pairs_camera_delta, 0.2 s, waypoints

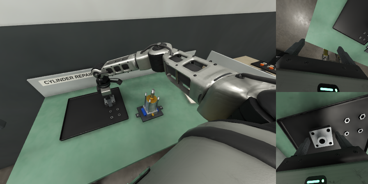R -183 46 590, 0 71 71, 35 66 -66, 85. L -409 105 213, 0 71 71, 84 -38 39, 110. Base. Head -33 45. Camera 477, 0 -71 -71

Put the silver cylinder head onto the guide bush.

R: position x=+0 y=+6 z=+6 rotation rx=+0.0 ry=-0.1 rz=+0.0 | L: position x=+0 y=+0 z=+0 | base forward=+0 left=+0 turn_left=+0.0 | head pan=+0.1 tilt=+0.0
